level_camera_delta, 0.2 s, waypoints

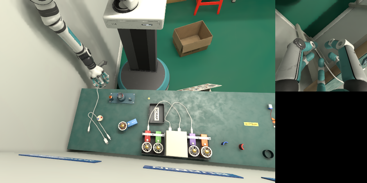R -374 930 466, 23 88 -41, -10 -40 -91, 40, tips 0 -28 147, 26 -8 146, 16 22 146, -16 23 147, -26 -8 146. Base. Camera 1681, -12 92 38, 99 13 0

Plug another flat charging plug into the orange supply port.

R494517499502502502501t500500500i500500500m500500500r500500500l500500500 B500500500
